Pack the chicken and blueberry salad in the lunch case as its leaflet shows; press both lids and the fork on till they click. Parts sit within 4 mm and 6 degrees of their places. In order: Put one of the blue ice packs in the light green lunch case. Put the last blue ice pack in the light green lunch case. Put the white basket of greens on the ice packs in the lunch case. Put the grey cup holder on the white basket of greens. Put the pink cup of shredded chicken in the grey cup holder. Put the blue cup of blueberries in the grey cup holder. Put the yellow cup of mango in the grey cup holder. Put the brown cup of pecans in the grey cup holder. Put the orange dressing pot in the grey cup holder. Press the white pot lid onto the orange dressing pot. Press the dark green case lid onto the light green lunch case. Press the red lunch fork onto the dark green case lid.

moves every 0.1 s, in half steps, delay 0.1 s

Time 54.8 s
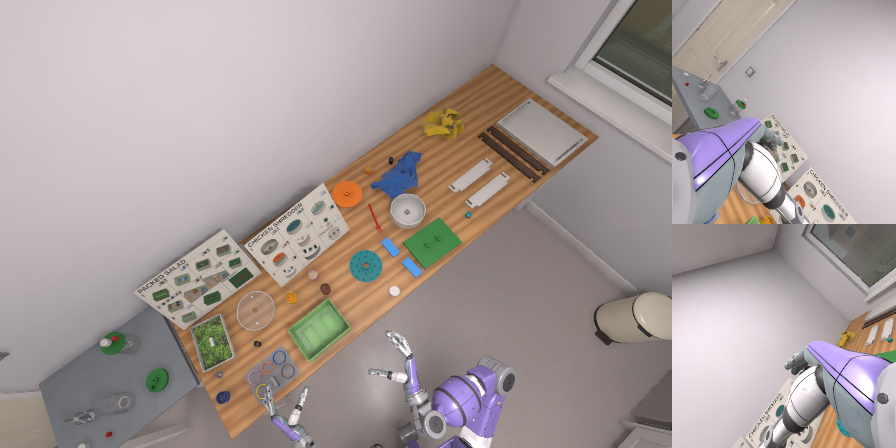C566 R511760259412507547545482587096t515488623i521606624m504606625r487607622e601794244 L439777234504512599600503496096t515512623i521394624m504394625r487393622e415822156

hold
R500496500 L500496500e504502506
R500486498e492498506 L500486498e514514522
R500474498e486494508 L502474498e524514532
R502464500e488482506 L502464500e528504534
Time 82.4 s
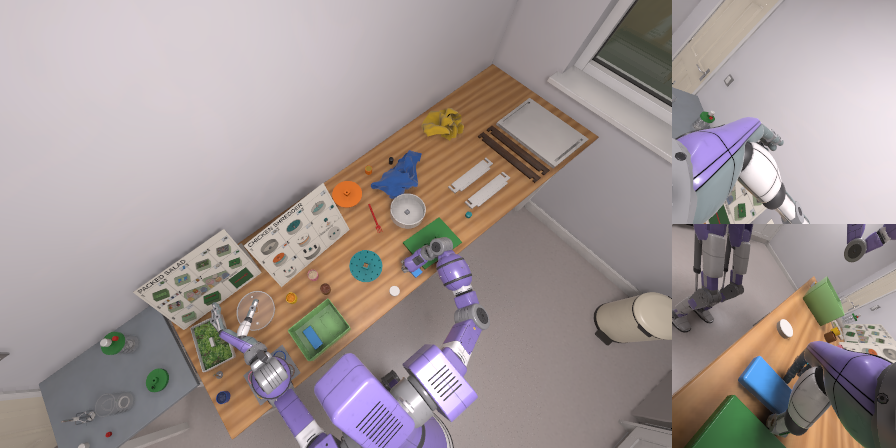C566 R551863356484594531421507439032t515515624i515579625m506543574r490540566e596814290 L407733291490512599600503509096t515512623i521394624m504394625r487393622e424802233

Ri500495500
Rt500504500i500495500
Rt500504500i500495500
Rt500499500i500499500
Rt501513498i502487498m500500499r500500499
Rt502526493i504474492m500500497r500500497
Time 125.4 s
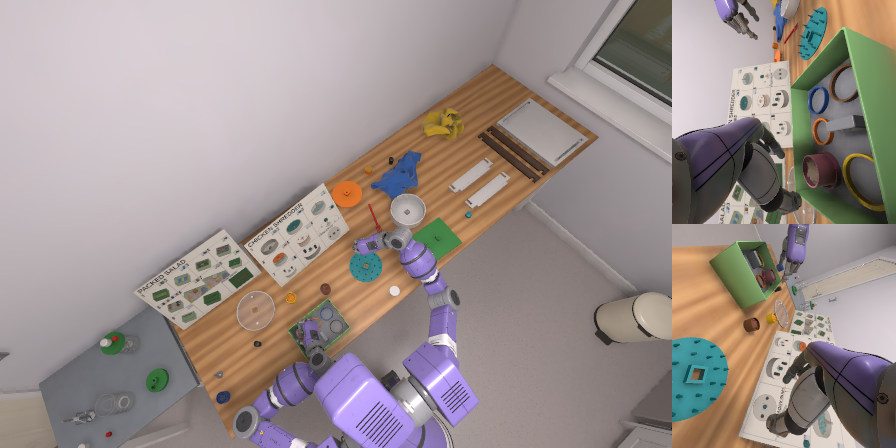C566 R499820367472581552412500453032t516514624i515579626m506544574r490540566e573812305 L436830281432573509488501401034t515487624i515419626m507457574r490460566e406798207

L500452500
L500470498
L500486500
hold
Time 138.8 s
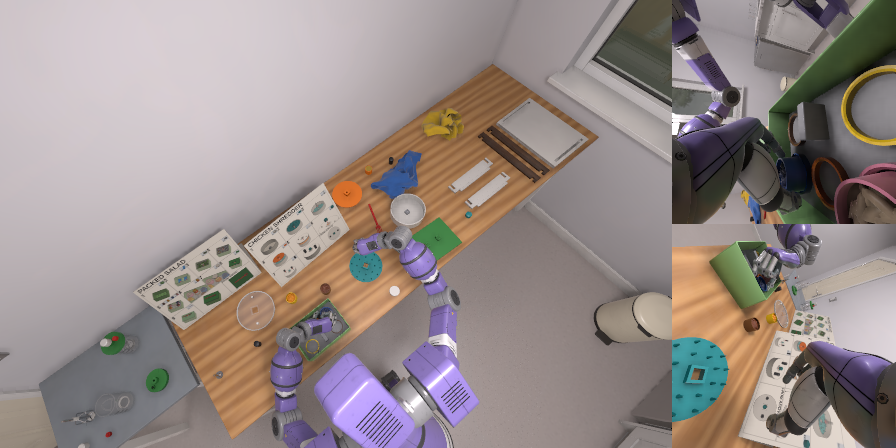C566 R499820367472581552412500453032t516514624i515579626m506544574r490540566e573812305 L460844299507574567401499512035t515487624i515419626m507456573r490460565e428829203

Lr500500501
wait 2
R480500492492504500500t499494500i500506500 L500484500
R458500480484510498500i500507500 L496466498500498500500
R438500469476514498500 L476450492500490498500
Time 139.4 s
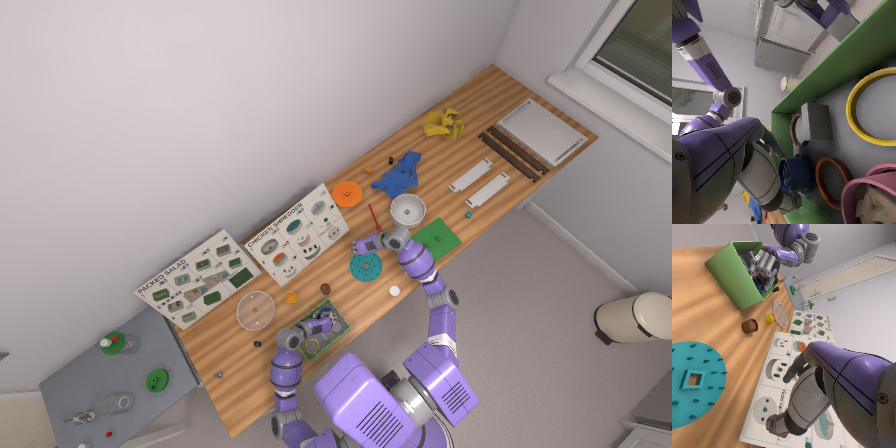C566 R496820365474583549411498455036t515512624i515582626m506544574r490540566e572812306 L460841299507574567401499512035t515487624i515419626m507456574r490460566e428828204

R426502463470516498500 L456444484498480498500
R416506459468518498500t500499500 L434448475496476498500
R414506457468520498500 L418458471496474498500
R414508455470520498500 L410468469498472498500
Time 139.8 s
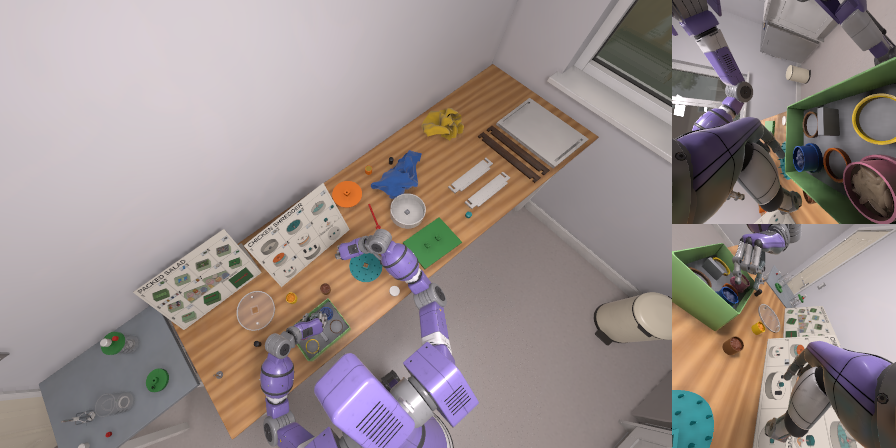C566 R480822357481592533406491468042t515508624i515586626m506544574r490540566e560812308 L449831295498575566400500497035t515487624i515419626m507456574r490460566e423825201

R412510455470520500500 L408474467498472500500
R410514453470522500500 L408478465496472500500
R412516453472522500500 L408482467496472498500
R412518453474524500500 L406486469496472498500
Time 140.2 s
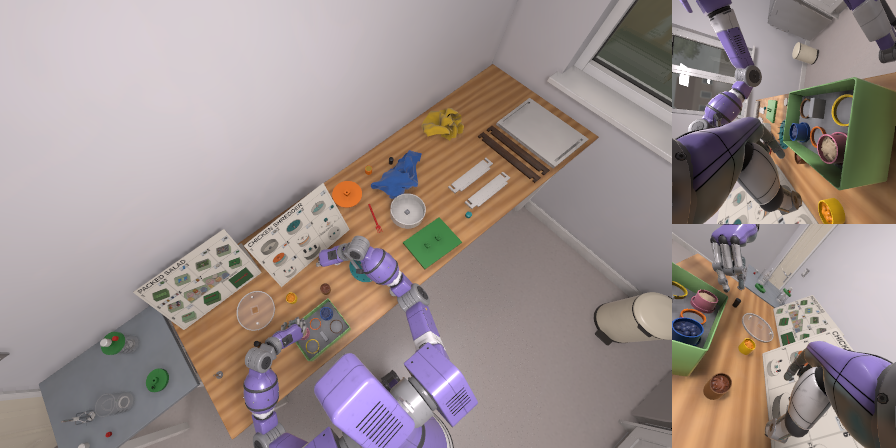C566 R461824346486598514402488486042t515508624i515586626m506544574r490540566e545813307 L428825287485576563403501477035t515487624i515419626m507456574r490460566e417821191

R410520451472526500500 L404486467498472500500
R414524453474526500500 L406488467498472500500
R416526455476526500500 L406490467496472498500
R422528457476528500500 L406490467496474498500e490484476
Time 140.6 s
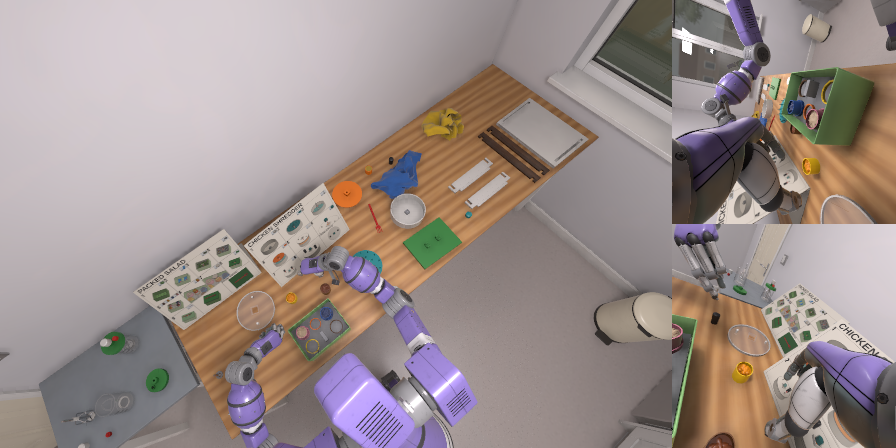C566 R443829335487599496401488508042t515508624i515586626m506544574r490540566e531814303 L407822280474578557410501457035t515487624i515419626m507456574r490460566e413816183

R426534457478528502500e466500484 L404492467498472500500
R434538461480530504500e484498494 L404494467496472500500
R444540468482530504500e490502494 L408494469496472500500
R454546472482532506500e490516482 L412496469498474500500
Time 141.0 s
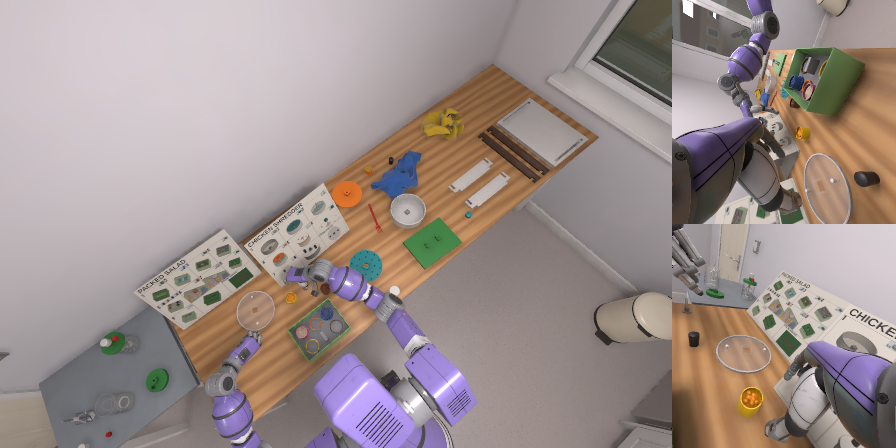C566 R427836326484597483405490531042t515508624i515586626m506544574r490540566e523814300 L386821273464580549420501439035t515487624i515419626m507456574r490460566e411812178

R462548476484532508500 L418498471498476500500
R476546480490528510500 L432496477498480500500
R490536488494520510500 L452498486498486500500
R498522496496512506500 L474500492
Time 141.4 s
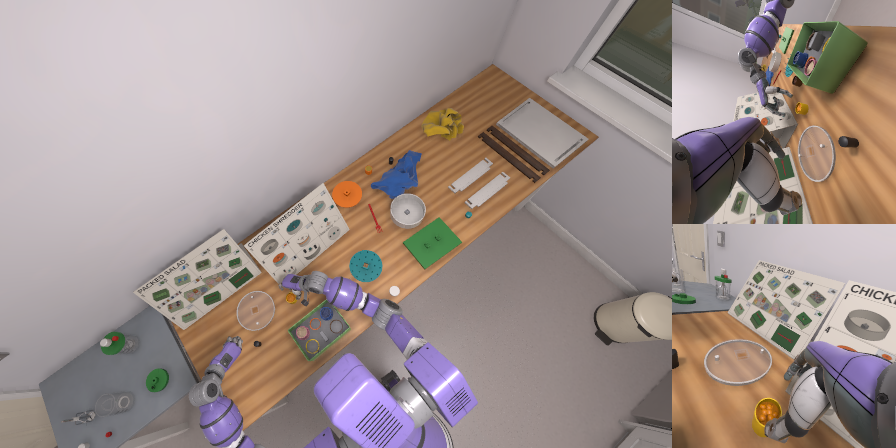C566 R420846321475594477415489551042t515508624i515586626m506544574r490540566e521819295 L370820267457581541431500427035t515487624i515419626m507456574r490460566e409809176

hold
hold
L502500500500498500500
hold
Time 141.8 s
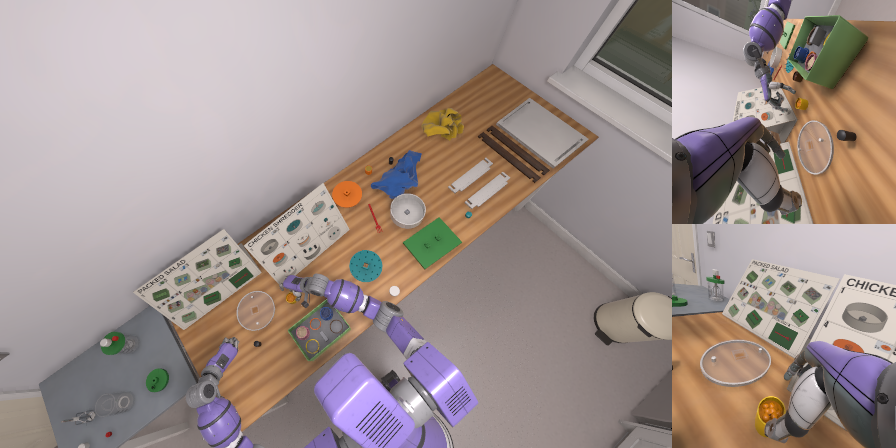C566 R420848321472593477417489554042t515508624i515586626m506544574r490540566e522822293 L368820266456581540433500426035t515487624i515419626m507456574r490460566e408808176

hold
R500514498
R500530494
R500540492
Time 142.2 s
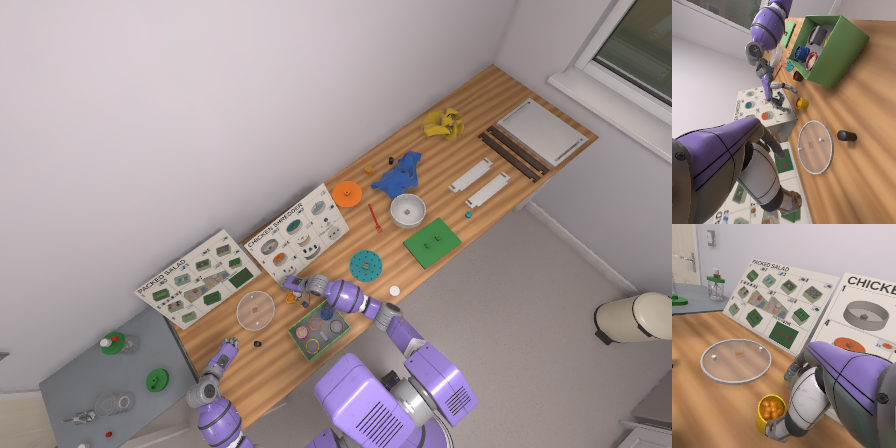C566 R420850320472593477417489554042t515508624i515586626m506544574r490540566e522822292 L368820266456581540433500426035t515487624i515419626m507456574r490460566e408808176

R498542494
R498534496
R498526496
R498514498
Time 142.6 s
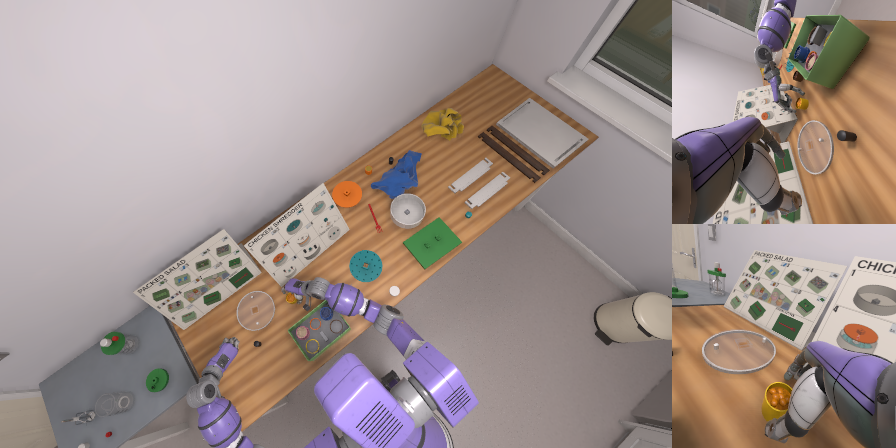C566 R419857319472593477417489554042t515508624i515586626m506544574r490540566e522824290 L368820266456581540433500426035t515487624i515419626m507456574r490460566e408808176

hold
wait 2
Rt500505500i500496500
hold
hold
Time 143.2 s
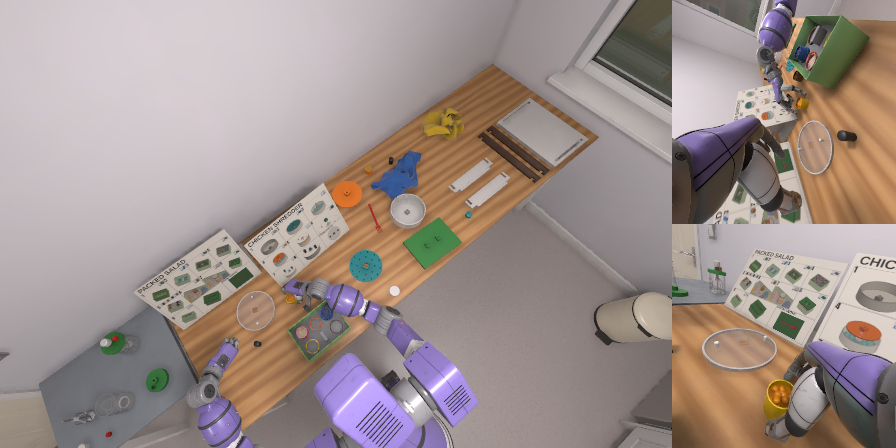C566 R419859319472593477417489554039t515510624i515584626m506544574r490540566e522825289 L368820266456581540433500426035t515487624i515419626m507456574r490460566e408808176

Rt500503500i500496500
Rt500503500i500496500
Rt500503500i500495500
Rt500504500i500495500
Rt500504500i500494500
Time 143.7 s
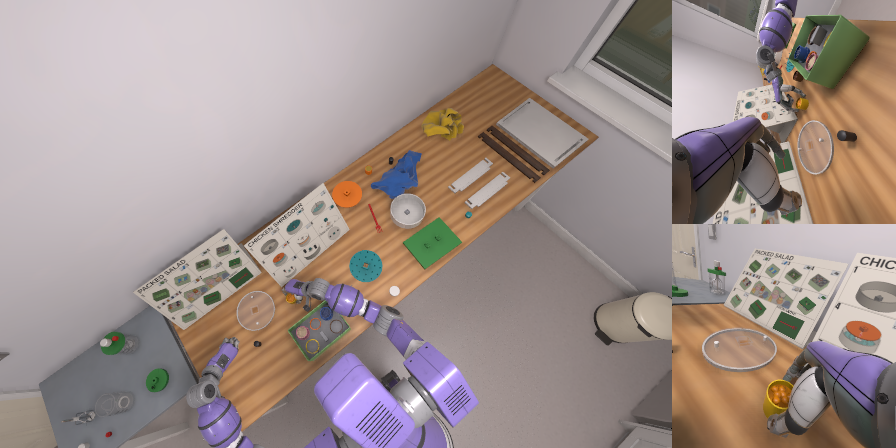C566 R419859319472593477417489554031t515515624i515578626m506544574r490540566e522825289 L368820266456581540433500426035t515487624i515419626m507456574r490460566e408808176

Rt500504500i500494500
Rt501500500i500498500
Rt501507499i501493499m500500499r500500499
Rt501514498i502486497m500500497r500500497
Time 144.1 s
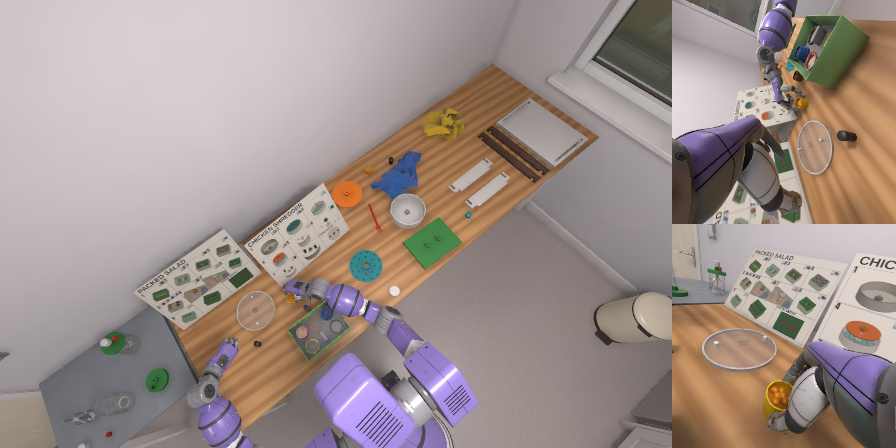C566 R419859319472593477417489554028t515516625i515575626m506544574r490540566e522825289 L368820266456581540433500426035t515487624i515419626m507456574r490460566e408808176

Rt501518497i502482496
Ri502483496m500500497r500500497
R500492500500498500500t501519496i502482496m500500497r500500497
R500478500m500500497
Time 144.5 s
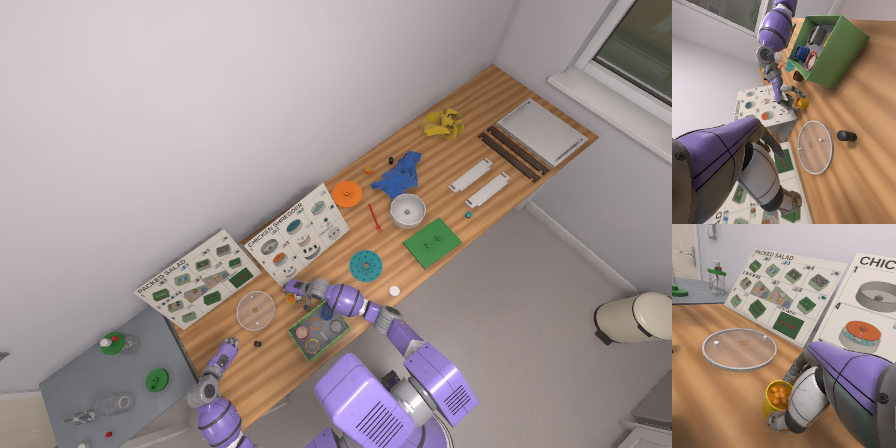C566 R419859319472593477417489554026t515518624i515573625m506544570r490540563e522825289 L368820266456581540433500426035t515487624i515419626m507456574r490460566e408808176

R500460498500496500500m500500497r500500497
R502444496500492500500
R506428488500486500500m500500497r500501497e508474532
R512418476500484500500e514468540
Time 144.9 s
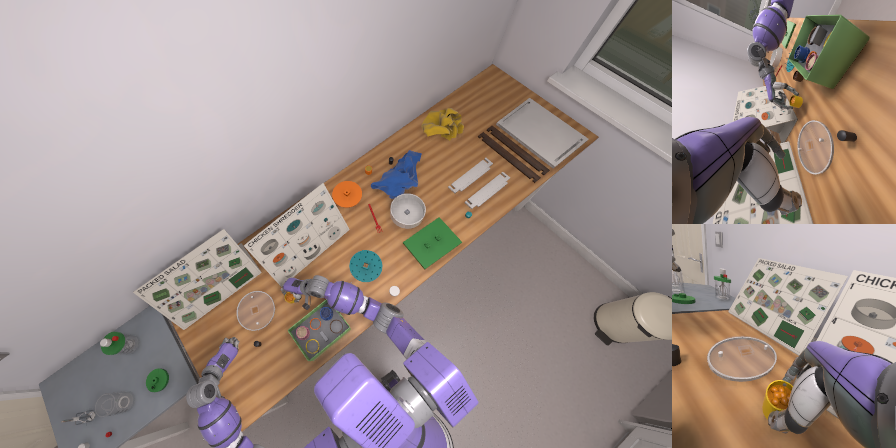C566 R419849318473593476414488550025t515518624i515573625m506544567r490540559e522823292 L368820266456581540433500426035t515487624i515419626m507456574r490460566e408808176

R520420462500484500500m500500497r500501498e518478530 L500500500
R526430446500484500500e518490518
R533446432498482498500m500501498r500501499
R539462424498482498500
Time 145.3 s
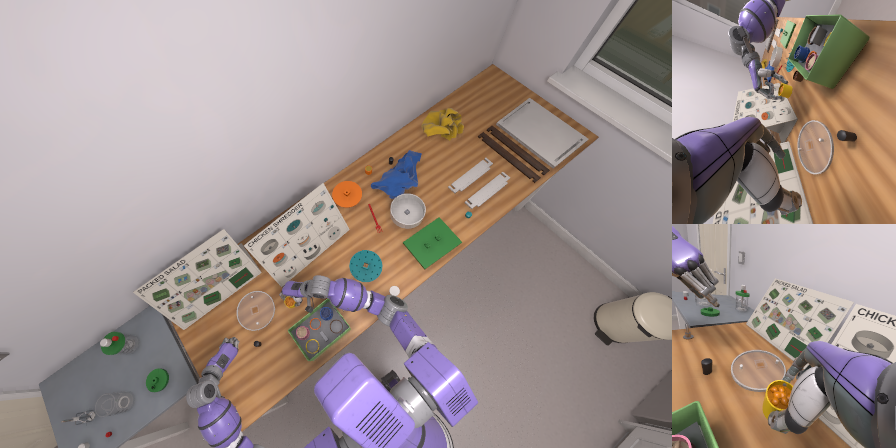C566 R424833309476594474409488539025t515518624i515573625m506544564r490542557e526818298 L368820266456581540433500426035t515487624i515419626m507456574r490460566e408808176

R543476418498482500500
R543490416500484500500
R543498414500484498500
R543502412498482498500
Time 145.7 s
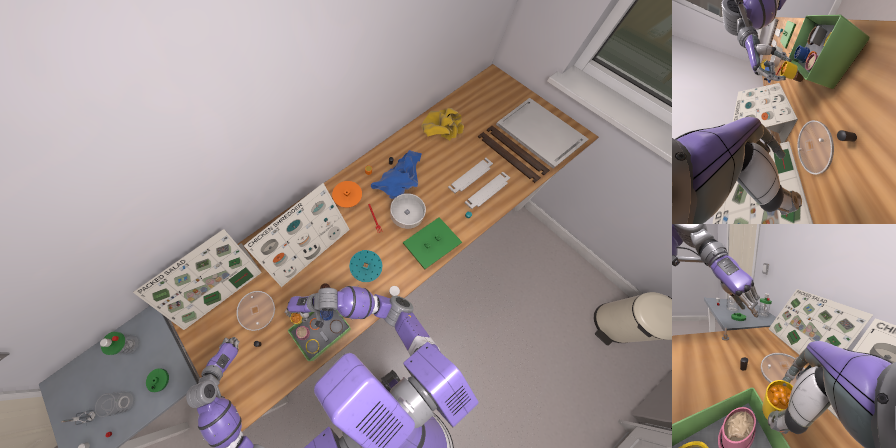C566 R433828292480594471405488528026t515518624i515573625m506545563r490542556e531822297 L368820266456581540433500426035t515487624i515419626m507456574r490460566e408808176

R541506416498482500500
R539508422498484500500
R533506434498486498500
R526504448498490498500
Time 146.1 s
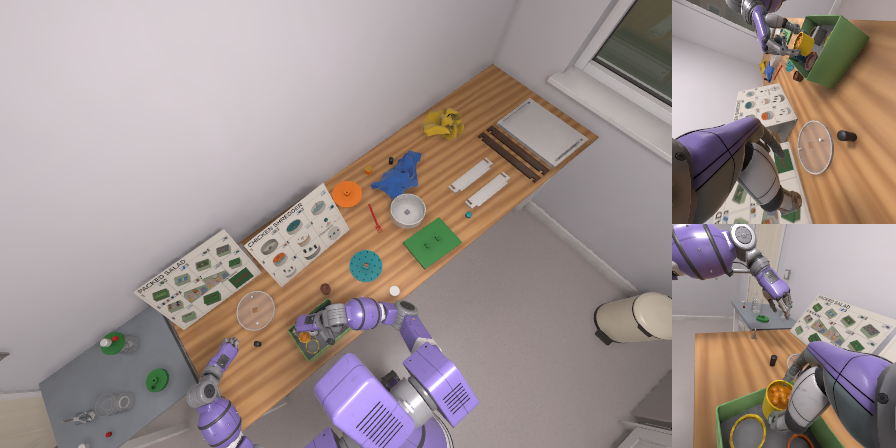C566 R442829275483593469402488517026t515518624i515573625m506545563r490542556e537826294 L368820266456581540433500426035t515487624i515419626m507456574r490460566e408808176

R516502468500494500500
R506500486500496500500
R502500496
hold
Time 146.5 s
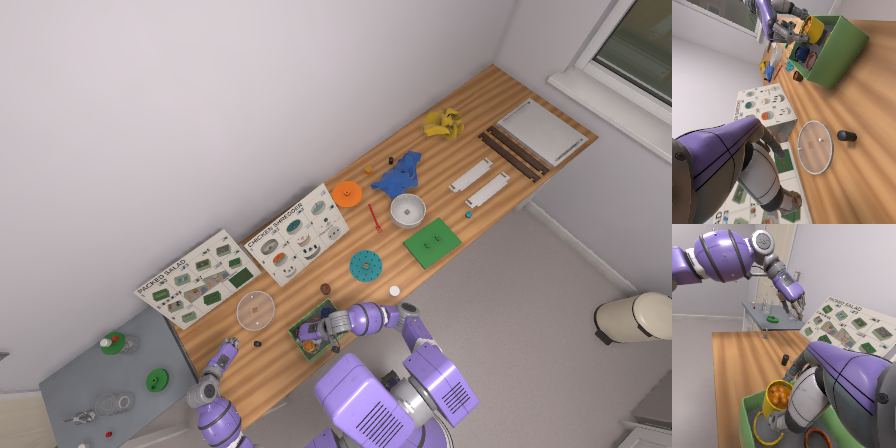C566 R445830269485594468401488513026t515518624i515573625m506545563r490542556e538828293 L368820266456581540433500426035t515487624i515419626m507456574r490460566e408808176

hold
R502516500498500498500
R504534498496500496500
R504548498
R502552500
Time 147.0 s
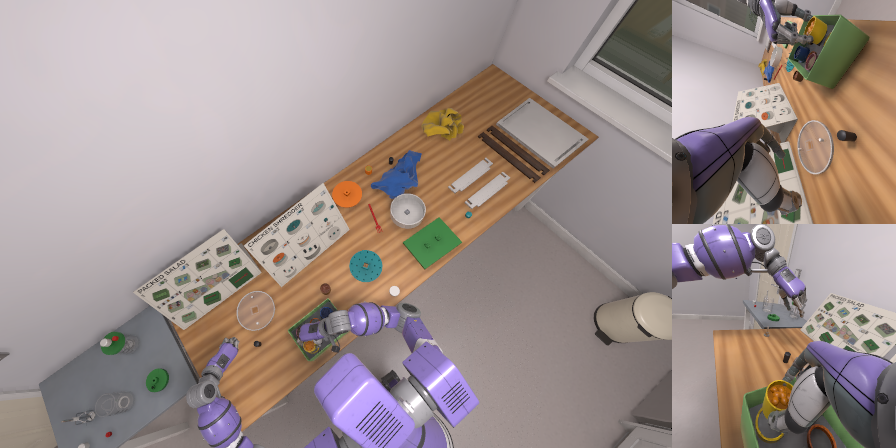C566 R445833268486593467401490513026t515518624i515573625m506545563r490542556e540829292 L368820266456581540433500426035t515487624i515419626m507456574r490460566e408808176

R500540500
R500528500
R500518500
R500512500
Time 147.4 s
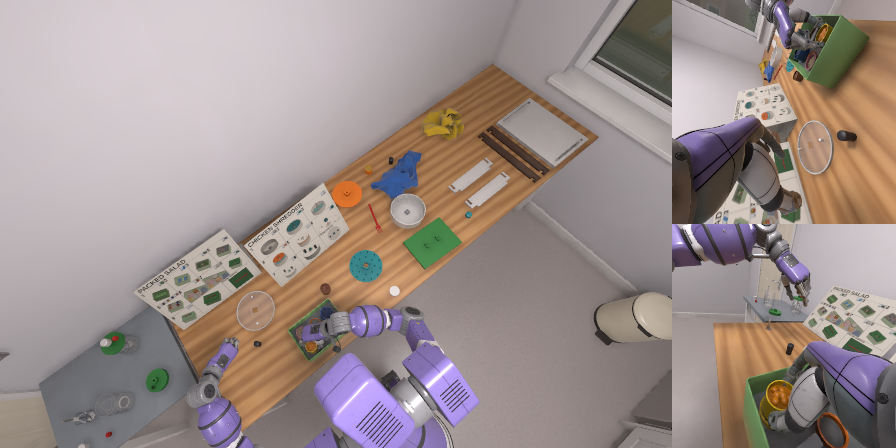C566 R446842268487593466401491513026t515518624i515573625m506545563r490542556e543832289 L368820266456581540433500426035t515487624i515419626m507456574r490460566e408808176

R500506500
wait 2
R500504500t501509499i501491499
Rt499500500i500499500
Rt500499500i500501500
R500502500t500498500i500501500
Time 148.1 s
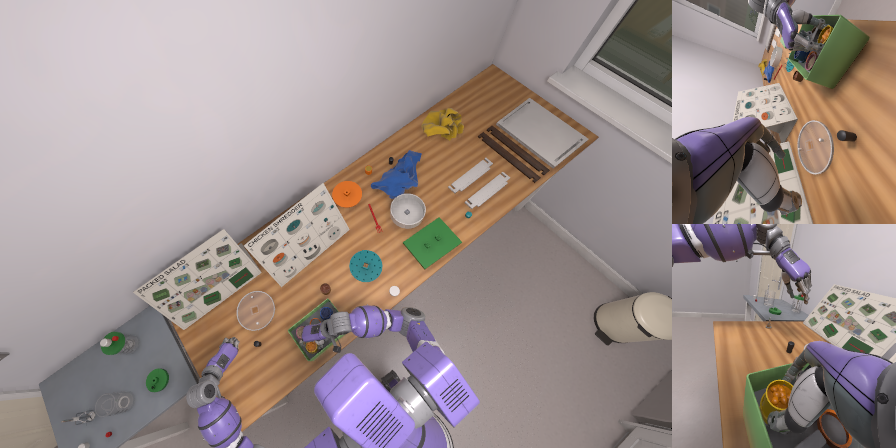C566 R446844268487593466401490513028t515517624i515574626m506545563r490542556e544832289 L368820266456581540433500426035t515487624i515419626m507456574r490460566e408808176

Rt500498500i500502500
Rt500497500i500502500
Rt500496500i500506500m500499504r500499503
Rt500498500i500504500m500499506r500499505
Rt500499500m500500507r500499505
R500498500m500500506r500499506
